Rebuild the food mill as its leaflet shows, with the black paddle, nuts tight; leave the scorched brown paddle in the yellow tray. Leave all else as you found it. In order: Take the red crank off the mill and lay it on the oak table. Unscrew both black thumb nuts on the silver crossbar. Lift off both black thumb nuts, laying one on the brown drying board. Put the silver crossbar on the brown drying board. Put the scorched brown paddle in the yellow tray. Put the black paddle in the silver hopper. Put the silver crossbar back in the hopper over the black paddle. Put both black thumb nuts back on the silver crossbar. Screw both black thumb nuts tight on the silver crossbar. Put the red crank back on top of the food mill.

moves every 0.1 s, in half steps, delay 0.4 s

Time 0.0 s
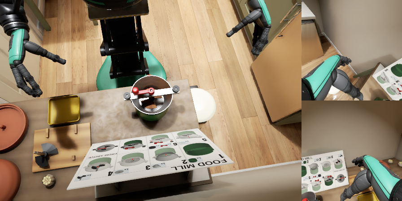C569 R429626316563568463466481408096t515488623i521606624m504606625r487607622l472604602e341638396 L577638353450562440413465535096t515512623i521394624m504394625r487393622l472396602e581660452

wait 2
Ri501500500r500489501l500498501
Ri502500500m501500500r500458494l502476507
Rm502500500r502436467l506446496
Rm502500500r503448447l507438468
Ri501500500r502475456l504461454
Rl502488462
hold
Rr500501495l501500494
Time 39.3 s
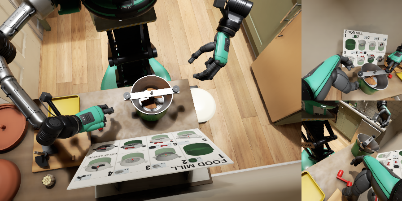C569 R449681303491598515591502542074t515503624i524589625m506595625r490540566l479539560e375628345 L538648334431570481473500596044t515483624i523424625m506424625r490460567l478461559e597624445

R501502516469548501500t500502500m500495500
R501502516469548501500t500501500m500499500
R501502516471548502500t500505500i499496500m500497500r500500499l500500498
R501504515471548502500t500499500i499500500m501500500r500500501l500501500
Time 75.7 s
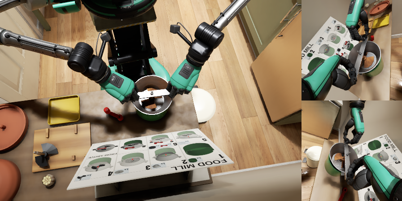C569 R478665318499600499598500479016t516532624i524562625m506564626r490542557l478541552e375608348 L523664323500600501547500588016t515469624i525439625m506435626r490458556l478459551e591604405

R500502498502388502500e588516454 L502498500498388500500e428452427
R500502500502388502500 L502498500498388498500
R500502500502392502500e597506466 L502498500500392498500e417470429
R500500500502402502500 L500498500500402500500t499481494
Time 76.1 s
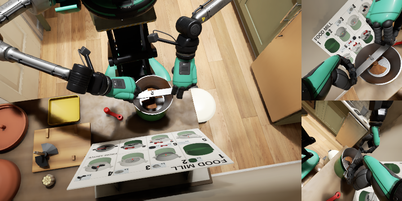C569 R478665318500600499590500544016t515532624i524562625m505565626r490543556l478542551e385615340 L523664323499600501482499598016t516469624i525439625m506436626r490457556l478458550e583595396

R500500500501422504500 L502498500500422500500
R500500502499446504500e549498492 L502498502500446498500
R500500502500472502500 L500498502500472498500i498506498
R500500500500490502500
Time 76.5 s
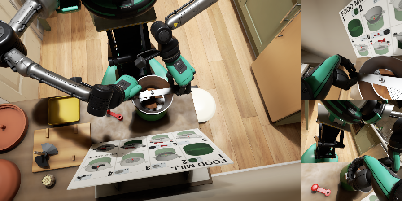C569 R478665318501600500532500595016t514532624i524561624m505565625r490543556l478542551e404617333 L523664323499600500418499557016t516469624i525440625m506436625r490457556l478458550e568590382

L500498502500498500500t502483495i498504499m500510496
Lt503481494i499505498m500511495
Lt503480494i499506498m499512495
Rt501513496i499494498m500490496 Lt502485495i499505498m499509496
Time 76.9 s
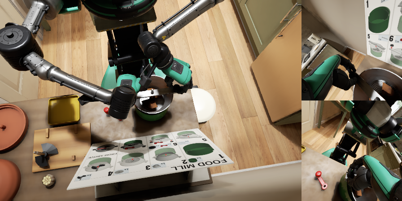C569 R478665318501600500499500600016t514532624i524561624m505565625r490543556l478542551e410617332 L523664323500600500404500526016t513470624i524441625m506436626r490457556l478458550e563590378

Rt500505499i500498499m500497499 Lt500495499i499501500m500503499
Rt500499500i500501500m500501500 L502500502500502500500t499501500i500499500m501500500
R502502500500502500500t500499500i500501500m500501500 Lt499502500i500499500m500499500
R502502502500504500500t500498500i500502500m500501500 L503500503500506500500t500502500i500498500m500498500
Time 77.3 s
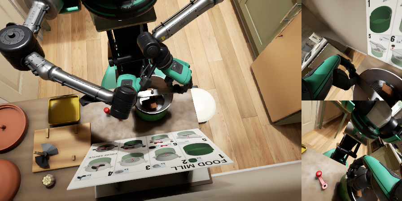C569 R478665318500600500499500600016t514532624i524561624m505565625r490543556l478542551e411617332 L523664323500600500403500526016t514469624i524441625m506436626r490457556l478458550e563590378

R502500502500520500500t500498500i500502500m500502500 L502500502502520500500t500502500i499497500m500498500
R502500500500538500500t500494500i500505500m500505500r500499501l500499501 L502498502502538500500t500505500i499492500m500495500r500501501l500501501
R502500500500564498500t501494500i499507501r500499502l500500503e446496511 L502498502500564502500t500505500i499491500r500501502l500501503e543496540
R502498502498586498500m501502499r500498506l500499504 L502500502500586502500t501503500r500502506l501502506
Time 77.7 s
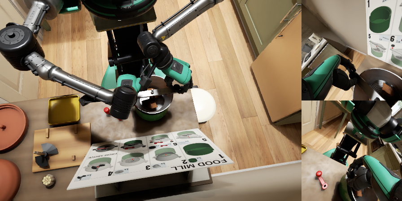C569 R478666318500600500500500600020t514530624i524563625m505567626r490543556l478542551e410617332 L523664323500600500404500527020t514472624i524439625m506434626r490457556l478458550e563590378

R500496502498602498500i500502500r500499504l501498506 L500498502500602500500i500498500m500500499r500501504
R500498502500610498500m501499500r500497504l501498503e404490537 L500498502502610500500r500503504l500501503e580532575
R500498502500612498500r500498503l501500502 L500498500502612502500r500502503l500500502
R500496502500610498500r500499503l500500502e418474548 L500500500500610502500r500501503e566546574
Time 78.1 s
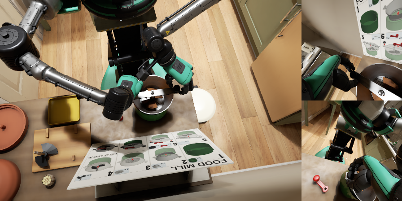C569 R479666318500600500533500594031t514524624i524569625m505572626r490542557l478542553e400616334 L523664323499600500419499558032t514477624i523431625m506429626r490458557l478459552e572590386

R502496502501604496500i500500501 L502500500500604502500r500500502l501500502
R502496502499596496500r500500502 L502498500500596502500r500500502
R500498502498588498500r500501502e470462532 L500500500500588502500r500500502l500500502
R500498500498582498500l501499501 L500500500500582502500r500499501
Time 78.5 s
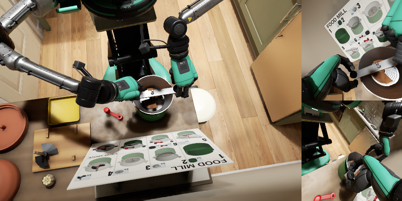C569 R479666318499600500590501543032t515523624i524570625m506571625r490539563l478540557e382613342 L523664324500600502483498599032t515477624i523430625m506430625r490461563l478461557e587598400

R502498500500580498500 L500500498502580502500r500499501l500500501e506526493
R502498500500582498500 L502498498502582502500
R500498500500586500500 L500500500502586502500
R500500500500590500500e548458488 L500500500502590502500e485524454
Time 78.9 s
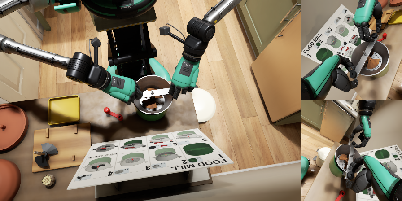C569 R479665318500600500597500477032t515523624i524570626m506571625r490540565l478540559e375606349 L523664324501600501549498587032t515477624i523430625m506430625r490461565l479461559e592606406

R502500498500600500500 L500500500502598502500
R502498498500608502500e594452473 L500500498502606502500
R500500498500612502500 L500502500502612500500e448510417
R500500498500612502500 L500500500502614500500
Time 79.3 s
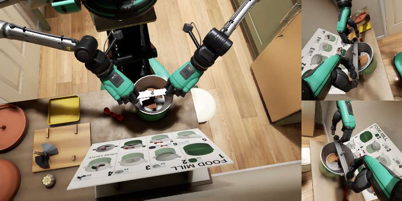C569 R479665318500600501567500426032t515523624i524570626m506571625r490540566l479539560e380598349 L524664324501600501590498544032t515477624i523430625m506430625r490460566l479461560e591611399

R500500500500608502500e611480481 L500500500502608500500
R500498502500600502500 L500500500502598498500
R499498504500578502500 L500498500500578498500e447496452
R499500504502554500500 L500498500500554498500
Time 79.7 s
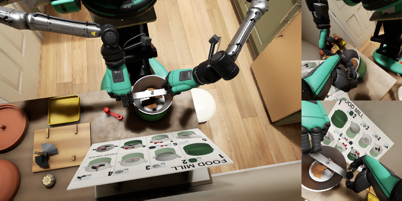C569 R479665318501600500497500400032t515523624i524570626m506571625r490540566l479539560e400590343 L524663324501600500595499469032t515477624i523430625m506430625r490460566l479461560e581614384

R499500504502530500500 L500498500500528498500
hold
L500500500498502498500
hold
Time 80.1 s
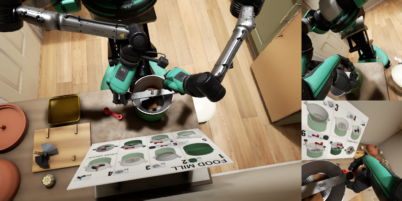C569 R479665318501600499438500422032t515523624i524570626m506571625r490540566l479539560e415589341 L524664324499600500558500418032t515477624i523430625m506430625r490460566l479461560e571614374

hold
R500500500t500502501i500496500m500497500 Lt500497500i500502500m500502500
Rt500508501i500494500m500491500 L500500500500498500500t500491500i500507500m500508500
Rt500510500i500493500m500495500 Lt500497500i500503501m500502501
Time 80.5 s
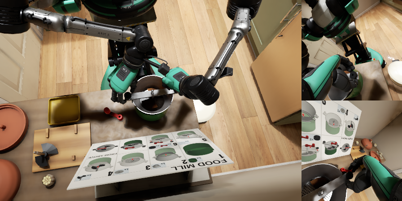C569 R479665318500600500431500427032t515523624i524570626m506571625r490540566l479539560e416590341 L524664324500600499551499414032t515477624i523430625m506430625r490460566l479461560e570614373

R500500500500498500500t500506500i500493500m500494500 Lt501493499i500502500m500502500r500500499l500500499
Rt501503499i499498499m500499499 Lt501488496i500504498m500503498r500500497l500500497
R500500500500496500500t501510497i499495498m500495498r500500499l500500499 L500500502502496500500t502480494i499508497m499508496l501500497
R500500500500482500500t502518494i498493497m499493497r500500497l501500497 L500500502502480500500t501485495i499505498m499506497r500500497
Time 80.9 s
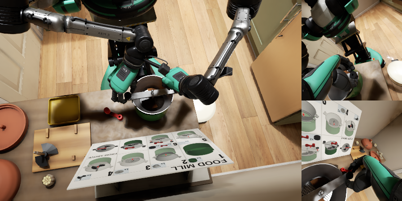C569 R479665318500600500431500427023t515527625i524566626m507565626r490540566l479539560e416590341 L524664324501600499552499414024t515473625i523434625m506434625r490460566l479461560e570614373

R500498500500462502500t503522493i499491497m499491497e474492507 L498498502500460500500t501485495i499505499m500506498r500500497l501499498
R498498500500436502500r500500497 L498498502498436500500t502484495m500506498l501499498e541494538
R498498500500414500500i499490497r500500497l501500497 L498498502498414500500t502483495i499506499m500508498r500500497l500500498
R498498502500398500500e402512516 L498498502500398500500t502486496i500505499m500507498r500500497l500500498
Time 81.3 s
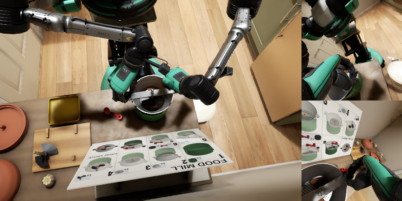C569 R479666318500600500434500425019t514529625i524563625m506563625r490540565l479539559e415590341 L524664324501600500554500416018t515469624i523436624m506435624r490460563l479461557e571615373

R500498502500390500500t501519493r500500497 L498498502498392502500t502484495i499506499m500508498l500500498e563492579
R500498502500388500500r500501497l500500498 L498500502498390502500t502485496i500505499m500506498r500499497l500499498
R500498502500390498500e400542527 L498500500498390502500t501487496i499503499l500499498
R500498502500398498500 L498500500498396502500t502485496i499504499
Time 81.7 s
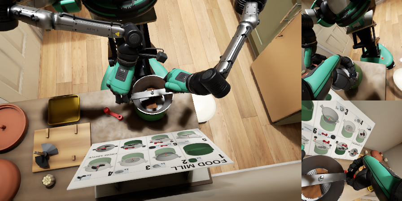C569 R479666318499600500478500402016t515531624i524562625m505562625r490540562l479539556e400590343 L524664324501600500588499453018t515469624i523437625m506436624r490460560l479460555e581614384

R500498502500406500500m501491496r500501498l500501498 L500500500498406502500t502483494i499505498m499507497r499499499l500499499e520476558
R500500500500412500500 L500500500500412500500t503482494l500499499
R500498500500416498500 L500498498500416500500t503481494i499507498m499509497r500498499
R500500500500418498500t501519494r499501499l500501499 L500498498498418500500
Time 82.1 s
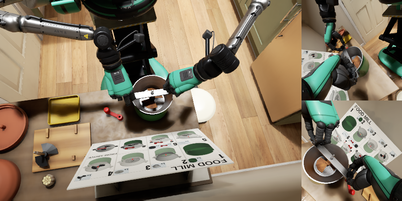C569 R479665318499600500554501416016t515531624i525562625m505563625r490540559l479539553e381597348 L524664324501600501596499530018t515469624i523437625m507436625r490459557l478459552e591611400

R500500500498418500500 L500498500498418500500e489462504
R498500500498414502500 L500498500500414500500
R498500500500408502500r500502499l500501500e531532470 L500500500500410500500
R498500500502400500500 L500500498498400498500e457450452
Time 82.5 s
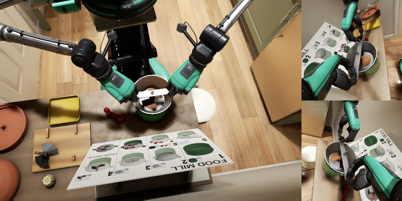C569 R479665318500600500593500464016t515531624i525562625m506563625r490541557l479540552e375606348 L524664324500600501560500580017t515469624i523437625m506436625r490458556l478458551e592605406

R500500500502392500500 L502500498498392498500
R500502498500388502500e585518455 L502498498498388498500e424450424
R500502498500388502500 L502500500500388500500
R500500500500392502500e595506469 L502498500500392500500e417472429
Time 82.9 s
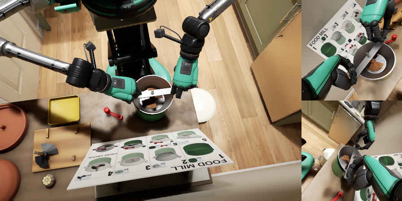C569 R479665318500600500597500526016t515531624i525562625m506563625r490543556l478541551e382613342 L523664324499600500501500600017t516468624i523437625m506436625r490457556l478458551e586597401

R500500500500402502500 L502498500500400500500t500482494
R500500502500424502500 L502500500500422498500
R498500502500446502500e546494494 L502500502500446498500
R498500502498470502500 L502498502502470500500
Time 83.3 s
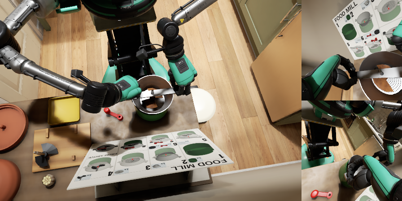C569 R479665318501600500549499587016t514532624i525562625m507564625r490543556l478542551e400616334 L523664324499600499430500571017t516469624i523437625m506436625r490457556l478458551e571589386

hold
Rt503518494i497491497m499489495
hold
Rt502514496i498493498m500492497 Lt500485496i499505499m500506498
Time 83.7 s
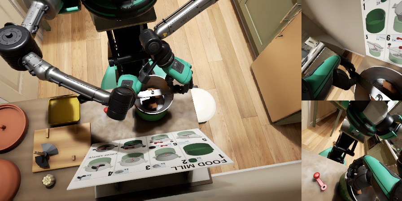C569 R479665318501600501500499600016t514532624i525562625m507564625r490543556l478542551e411616332 L523664324500600499404501528017t516469624i523437625m506437625r490457556l478458551e562589379

Rt501505499i500497499m501497499 Lt500495499i500502500m500502500
Rt500499500i501500500m501501500 Lt500501500i500499500m500499500
R498500500500502502500i501501500m500502500 L502500502500502500500t500501500
R498500500500506500500t500499500i500502500m500502500 L500500502500506500500t500501500i500498500m500498500
R498500500500520500500t500498500i500503500m500502500 L498500500502520502500t500501500i500497500m500497500
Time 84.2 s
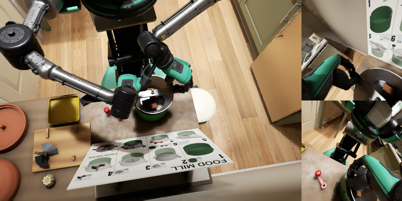C569 R479665318501600500498500600017t513531624i524562625m506564625r490543556l478542551e411615332 L523664324500600500403500526018t515470624i523437625m506436625r490457556l478458551e562589379

R498500502500538500500t501494500i500507500m500505500r500499501l500499501 L498500500502538502500t500504500i500495500m500495500r500501501l500501501e522494521
R500500502500564500500t502494500i499506500m500506500r500499502l500500503 L500500502502564500500t499505500i500495500r500503503
R500500502500586498500m500504500r500498506l501498505e425498516 L500500502500586500500r500502506l501502505
R500500502500602498500t501499500m500501500r500499504l501499503 L500500502500602502500t500502500r500501504l500501503
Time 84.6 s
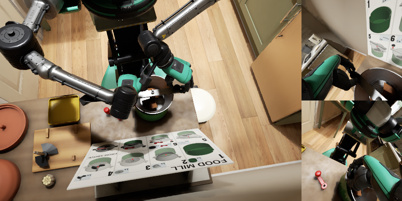C569 R479665318500600500505500600022t513529624i525564625m506567625r490543556l478542551e410616332 L523664324500600500405500532023t516472625i524435625m506434625r490457556l478458551e564589380

R500496502498610498500m500499500r500498506l501498505e402488536 L500498502502610502500r500500503l501501506e582532575
R500496502498614498500r500499505 L500500502502612502500r500500502
R500496502499612496500l500499504e418476548 L500498502500610502500l501501504e566548574
R500498502501604496500 L500500500500602502500r500500502l500500502
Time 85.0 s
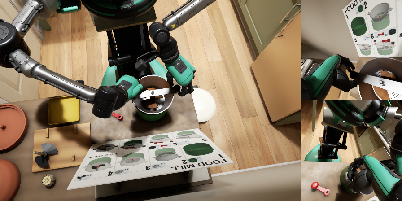C569 R479666318499600500558500582033t515523624i524570625m506572625r490541561l478540555e395615336 L523664324500600500438500578031t515477625i524430625m506430625r490460561l478460555e575590389

R502496500501594496500r500500501 L500498498500594502500m501499500r500500502
R502496500498586498500e475458531 L500498498500588502500l500500501
R502498500498582498500 L502500498500584502500r500500502
R502498500500582498500 L502500500502582502500
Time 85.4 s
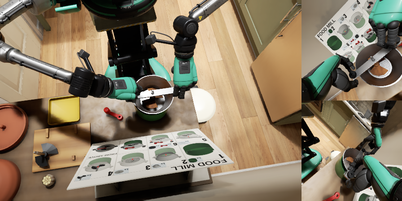C569 R478666318499600500599501516032t515524624i524570625m506571625r490540565l478539559e379611345 L523664324500600501511499599032t515477625i524430625m506430625r491460563l479461559e588599403

R502498500500582500500 L502500500502582502500
R500498500500586500500e529452500 L500500498502584502500e492526470
R500500500500590500500 L500500498502590502500
R500500498500600500500 L500498500502600502500
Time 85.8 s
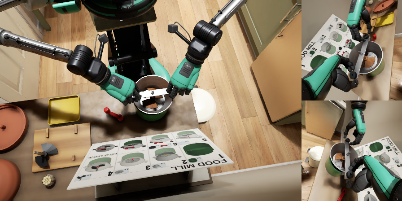C569 R479665318500600500590500457032t515524624i524570625m506571625r490540566l478539560e376603350 L523664324501600501567499574032t515477625i524430625m507429625r491460565l479461560e592606405

R502500498500608500500e593452475 L500500500502606502500e463518424
R502498498500612502500 L500500500502612500500
R500498498500614502500e615464480 L500500500502612500500e439506415
R498500500500608502500 L500500500502608500500
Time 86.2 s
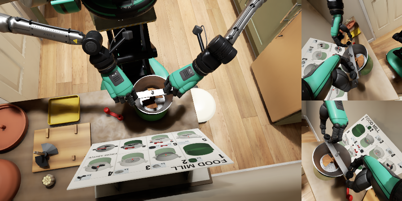C569 R479665318500600501545500411032t515524624i524570625m506571625r490540566l478539560e384594348 L524663324501600500598499519032t515477625i524430625m507429625r491460566l479461560e589612396

R500500502500598502500 L500498500502598498500e436502435
R500500502502578502500 L498498500502578498500
R499498504502556502500 L498500500500554498500
R499500504502530502500 L500500500500528498500
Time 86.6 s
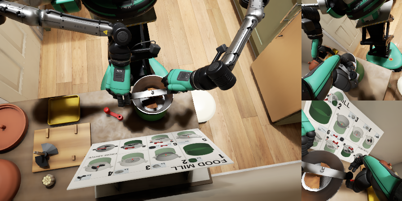C569 R479665318501600500468500405032t515524624i524570625m506571625r490540566l478539560e406587344 L524664324499600500582500443032t515477625i524430625m507429625r491460566l479461560e578614380

hold
L500500500500502498500
hold
Rt500503500i500498500m500497500 Lt500496500i500502500m500503500
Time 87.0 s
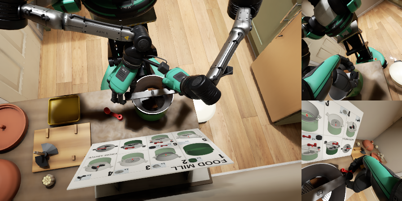C569 R479665318500600500432500427032t515524624i524570625m506571625r490540566l478539560e416588342 L524664324499600500552501414032t515477625i524430625m507429625r491460566l479461560e570615373

Rt500508500i500492500m500492500 Lt500494500i500507500m500508500
Rt500502500i500499500m500499500 Li500510500m500510500
R500498500500498500500t501508498i499497499m500497499r500500499l501500499 L500498502498498500500t500495500i500504500m500505500
Rt502514496i499496499m500496498r500500497l501500497 Lt500500499i500504500m500504500
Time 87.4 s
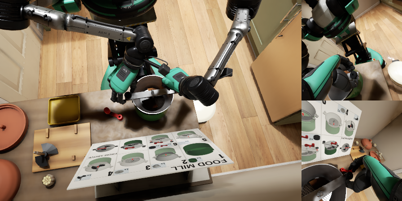C569 R479665318499600500431500427029t515525624i524569625m506569625r490540566l478539560e417588342 L524664324500600500551500414029t515475625i524431625m507431625r491460566l479461560e570615372

Rt502519494i499492498m500492497 Lt500492498i500501499m499502499l500500499
R498500500498496500500r500500497l501500497 L500500500500496500500t501484495i499506498m499506497r499500497l500500497
R498500500498480500500t501518494i499491497m500495498r500500497l501501497e485492505 L500500500500482500500t502477493i499507497m499507496l501500497e510494508
R498498500500462500500t501517495 L500498502500462500500r500500497
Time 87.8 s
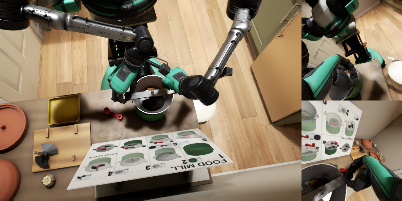C569 R479665318499600500432500427021t515529624i523565625m506565624r490540565l479539559e417588342 L524664324500600500552500414021t515473625i524437625m507437626r491460566l479461560e570614373

R498498500500436500500r500500497l500500498 L498498502500436500500t502483495i499506498m500507497r500500497l501499497
R498498500500414500500t502514496i499493498m500497499r500500497l500500498e422502512 L498498502498414500500t502485496i499505499m500507498e554496553
R500498500500398500500t502516495i499492498m499496499l500500498 L498498502498398500500r500500497
R500498502500390500500t502517495i499491498r500501498l500501498e393524520 L500498502498390500500t503483495i499506498m500508497r500499497l500500498e563490579
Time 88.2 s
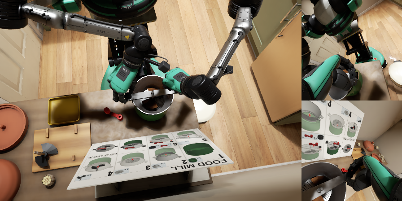C569 R479665318500600500447500415017t515531623i523564625m506562623r490540561l479540555e414587343 L524664324501600500567500426017t514471624i524439624m506438625r490460563l479461557e572614375

R500498502500388500500i499490497m500494498r500501498 L500498502498388500500t503481494l500500498
R500498502500390500500t503517495i499489497l500501499e402540526 L500498500498390502500t503480494i499507498m499509496r500499497l500500498e546482582
R500500502500398500500 L498498500498398502500l500499498
R500500502500406500500i498489497r499501499l500501499 L498498500498406502500r500499498
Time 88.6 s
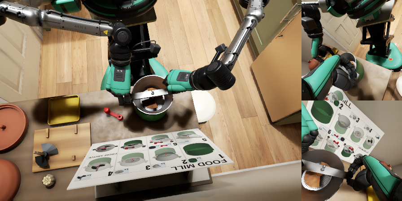C569 R479665318500600500509500400017t515532623i524565625m506562624r490540558l479540553e395589345 L524664324502600501598499480017t514471624i524439625m506438625r490460560l479460554e584613388

R500500502500412498500 L500498500498412502500e509470543
R500500500500416498500 L500498500498416500500
R500500500500418500500t503518494r500502499 L500498500498418500500r499498499l500499499
R500500502500418500500 L500498500498418500500
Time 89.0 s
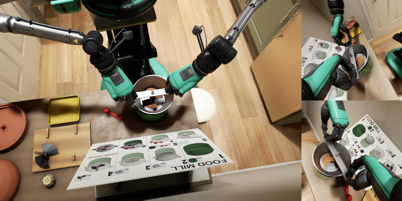C569 R479665318499600500574501432017t515531624i524564625m506562624r490541557l478541551e379598350 L524664324501600501585499552017t515471624i524440625m506438625r490459557l478459552e591609402

R500500502500414500500e516538475 L500498500500416500500
R498500500500410500500 L500498500500410498500
R498502500498400502500e552528460 L500500500500400498500e451448451
R498502500500392502500 L500498500498392498500
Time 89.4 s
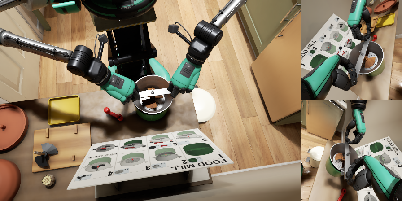C569 R479665318500600500599500485017t515531624i524564625m506562624r490543556l478541551e376607348 L523664324499600501541500591017t515471624i524439625m506438625r490457556l478458551e591602407

R498502500500388502500e585518455 L500498500498388498500e422448426
R498502500500388500500 L500498498501386496500
R496502499500392502500e595506469 L500498500501392496500e414472426
R496502499500402502500 L500498500500402498500
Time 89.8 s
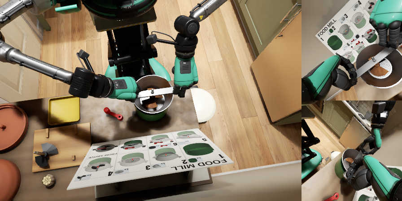C569 R479665318500600500585500553016t515532624i524565625m506562624r490543556l478541551e386613340 L523664324498600500473499596017t515471624i524439625m506438625r490457556l478458551e583592398

R498502500499422504500 L502498500500422498500e442494455
R498500500499446504500t505517494i498488496m499493497 L502500502502444498500
R496500499498470502500 L500498502502470498500
hold
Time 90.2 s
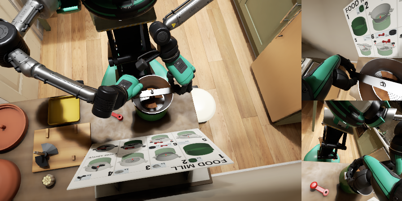C569 R479665318501600501524499597016t514532624i524565625m506563624r490543556l478541551e404615333 L523663324499600499414499551017t515471624i524439625m506438625r490457556l478458551e566586384

Li498508497m500509496
L502500500500500500500
L502500500
hold
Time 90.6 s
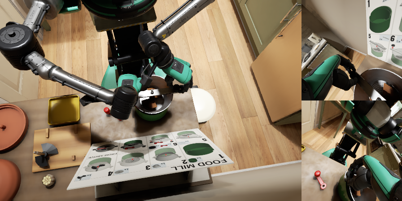C569 R479665318501600501498499600016t515532624i523565625m505562624r490543556l478541551e411616332 L523663324499600500404499527017t515471624i524439625m506438625r490457556l478458551e561586379

Rt503513496i499491497m500496498 Lt501485496i499506498m500506497
R496502499498502502500t501504499i500497499m500498499 Lt500495499i500502499m500502499
Rt500499500i500501500m500501500 Lt500501500i500499500m500499500
Rt500499500i500501500 Lt500501500i500499500m500499500
R497500497498506502500t500499500i500502500m500502500 L500500500502506500500t500501500i500498500m500498500
R497500497500522502500t501498500i500502500m500503500 L498500500500520500500t500501500i500498500m500497500
R498500500500540500500t501496500i500504500m500504500e468492505 L498498502500540500500t500505499i500493500m500494500r500501501l500501501
R498500502498564500500m500504500 L498498502502564500500m500494500r500501502
